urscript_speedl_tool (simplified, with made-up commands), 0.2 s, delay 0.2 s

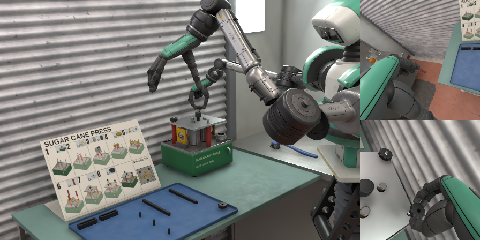R 70 483 1996, -1 100 4, -97 -2 22, 25, tips 15 24 124, 24 64 125, 6 65 125, -10 43 56, -22 42 51. L -17 213 1112, 0 100 0, 100 0 -7, 96, tips 15 12 123, 21 -106 124, 4 -106 125, -13 -107 122, -28 -104 102. Base. Camera 739, -1 26 96, 100 4 0

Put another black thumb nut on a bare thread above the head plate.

right: speedl(in_tool([-0.007, 0.009, 0.015, 0.00, 0.00, 0.00]), a=5)
right: rq_move(227)
right: set_thumb([0.000, 0.000, 0.000])
right: set_index([0.000, 0.000, 0.000])
right: set_middle([0.000, 0.000, 0.000])
right: set_ring([0.000, 0.000, 0.000])
right: set_little([0.000, 0.000, 0.000])
left: speedl(in_tool([0.000, 0.000, 0.000, 0.00, 0.00, 0.00]), a=5)
left: rq_move(0)
left: set_thumb([0.000, 0.000, 0.000])
left: set_index([0.000, 0.000, 0.000])
left: set_middle([0.000, 0.000, 0.000])
left: set_ring([0.000, 0.000, 0.000])
left: set_little([0.000, 0.000, 0.000])
set_base([0.000, 0.000, 0.00])
